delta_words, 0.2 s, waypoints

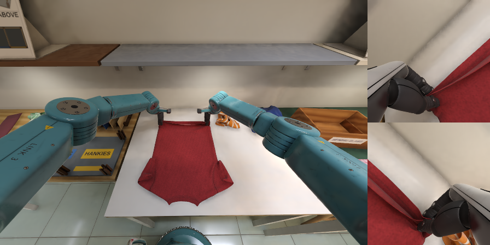R 140 530 512, 0 98 -17, 0 17 98, 0, tips 17 42 125, 21 53 127, 4 47 124. L -138 530 513, 0 99 -17, 0 -17 -99, 0, tips 18 -44 124, 22 -54 127, 4 -44 123. Base. Head 0 46. Camera 1339, 0 72 70, 100 0 0

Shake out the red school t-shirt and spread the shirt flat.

R right 1 down 3 away 2 tipaway 1t501528486i498480491m500495496 L left 1 down 3 away 1 tipaway 0t500475488i497520490m500504497 B500500500 E500499
